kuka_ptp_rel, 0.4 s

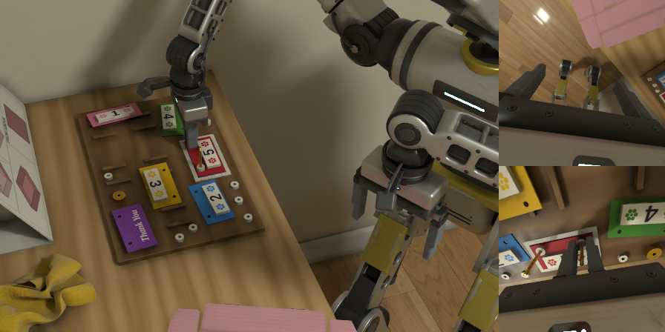R joints 1 124 -45 116 -67 41 32, 254 -495 40, 0 0 -100, -53 -85 0, 15. L joints 112 22 -85 95 -68 101 -105, 401 49 268, 0 0 -100, 0 -100 0, 110. Torso joints 352. Base. Camera 1176 400 1159, -57 -46 -68, -63 77 1

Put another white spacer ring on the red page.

R: PTP_REL {A1 -0.52, A2 -0.87, A3 -0.14, A4 -0.41, A5 -0.58, A6 -0.64, A7 0.15}
R: GRIP(25.3)
